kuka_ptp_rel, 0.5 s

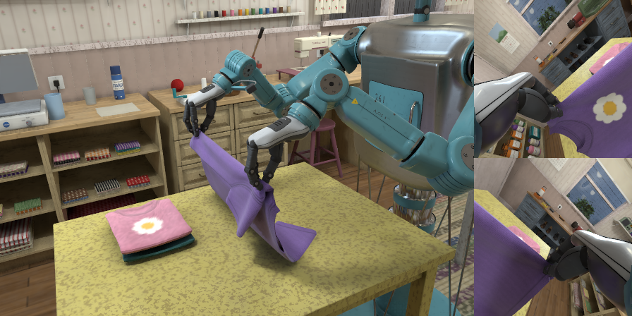R joints 57 18 -27 94 17 -83 25, 651 -182 219, 24 1 -97, 97 5 24, 0, tips 15 36 125, 21 49 125, 6 50 125. L joints 61 25 -39 98 19 -86 41, 635 177 218, 24 1 -97, -97 -4 -24, 0, tips 15 -36 125, 21 -50 126, 4 -50 125. Torso joints 299. Base. Camera 921 782 547, -34 -86 -38, -92 39 -5

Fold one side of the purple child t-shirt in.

R: PTP_REL {A1 6.15, A2 -1.41, A3 0.74, A4 -2.92, A5 -0.35, A6 0.87, A7 -1.36}
L: PTP_REL {A1 5.73, A2 -1.68, A3 1.16, A4 -2.61, A5 -0.80, A6 0.48, A7 -2.01}
L: GRIP(0.2)
